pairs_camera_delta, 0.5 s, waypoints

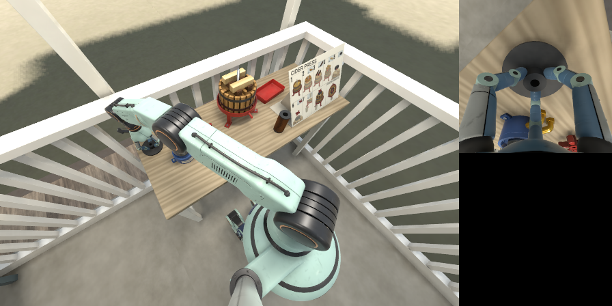R -413 -44 805, 0 47 88, 53 -75 40, 30, tips 0 -23 146, 20 12 146, -20 11 145. Base. Camera 714, 0 -47 -89

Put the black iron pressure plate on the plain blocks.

position x=+0 y=-9 z=-17 grip=-17 thumb thumb_x=+0 thumb_y=+25 thumb_z=-14 index index_x=-29 index_y=-17 index_z=-19 middle middle_x=+29 middle_y=-17 middle_z=-19 | base forward=+0 left=+0 turn_left=+0.0
